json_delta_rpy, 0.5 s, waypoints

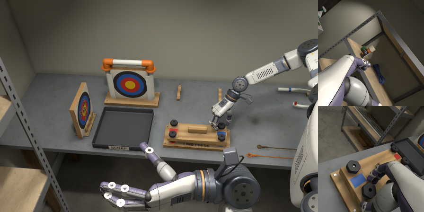R 432 -369 897, -10 10 -99, 72 69 0, 48, tips 15 16 125, 24 78 126, 6 78 125, -10 40 66, -21 40 60. L 498 405 1553, 96 -26 9, -26 -97 0, 96, tips 15 12 123, 21 -106 124, 4 -106 125, -13 -107 122, -28 -104 102. Base. Camera 279 735 2091, 28 -66 -70, -93 -36 -4

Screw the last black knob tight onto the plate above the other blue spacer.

{"right": {"position": {"x": 1.4, "y": -0.1, "z": 1.4}, "rotation": {"roll": 0.6, "pitch": 0.0, "yaw": -2.8}, "grip": 0.40, "thumb": {"thumb_x": 0.0, "thumb_y": 5.0, "thumb_z": 0.0}, "index": {"index_x": 0.0, "index_y": -6.0, "index_z": 0.0}, "middle": {"middle_x": 0.0, "middle_y": -5.0, "middle_z": 0.0}, "ring": {"ring_x": -0.1, "ring_y": -0.1, "ring_z": -0.5}, "little": {"little_x": 0.4, "little_y": 0.0, "little_z": 0.1}}, "left": {"position": {"x": -0.3, "y": -0.9, "z": 0.0}}}
